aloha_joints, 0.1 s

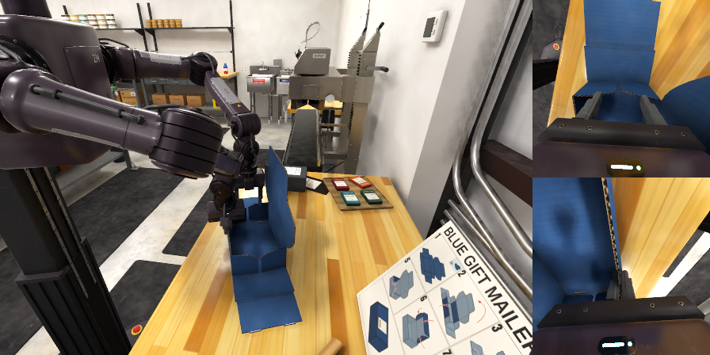R joints 75 14 -116 88 -47 -9 70, 396 34 47, -1 23 -97, -100 -3 1, 3. L joints 86 24 -119 87 -59 -2 63, 478 121 90, 1 0 -100, 100 1 1, 69. Torso joints 924. Base. Camera 414 -659 596, 14 88 -46, 99 -16 0
[1.500, 0.427, -2.070, 1.512, -1.034, -0.043, 1.103, 0.63, 1.307, 0.236, -2.016, 1.535, -0.828, -0.160, 1.218, 0.02, 0.924, 0.000, 0.000, 0.000]

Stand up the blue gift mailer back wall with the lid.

[1.492, 0.422, -2.073, 1.496, -1.034, -0.031, 1.096, 0.63, 1.306, 0.230, -2.015, 1.526, -0.834, -0.170, 1.233, 0.22, 0.923, 0.000, 0.000, 0.000]
